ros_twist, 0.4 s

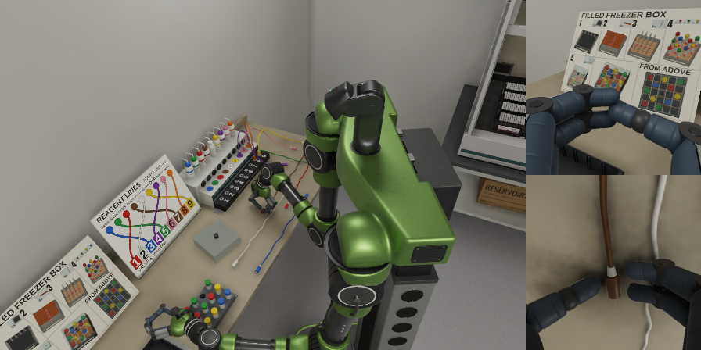R 318 -503 805, -3 17 -99, -86 49 11, 22, tips 0 -20 129, 12 19 131, -12 19 131. L 689 92 953, 100 -9 -2, -9 -99 -7, 0, tips 0 5 128, 12 -4 131, -12 -4 131. Base. Camera 234 731 2121, 4 -75 -67, -100 1 -7

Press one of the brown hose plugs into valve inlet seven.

right_twist: {linear: {x: 0.001, y: 0.002, z: -0.014}, angular: {x: 0.00, y: 0.00, z: 0.00}}
right_gripper: {position: 0.020}
right_thumb: {thumb_x: 0.000, thumb_y: 0.005, thumb_z: 0.000}
right_index: {index_x: 0.000, index_y: -0.006, index_z: 0.000}
right_middle: {middle_x: 0.000, middle_y: -0.007, middle_z: 0.000}
left_twist: {linear: {x: 0.000, y: 0.001, z: 0.000}, angular: {x: 0.00, y: 0.00, z: 0.00}}
left_gripper: {position: 0.000}
left_thumb: {thumb_x: 0.000, thumb_y: 0.000, thumb_z: 0.000}
left_index: {index_x: 0.000, index_y: 0.000, index_z: 0.000}
left_middle: {middle_x: 0.000, middle_y: 0.000, middle_z: 0.000}
cmd_vel: {linear: {x: 0.000, y: 0.000}, angular: {z: 0.000}}
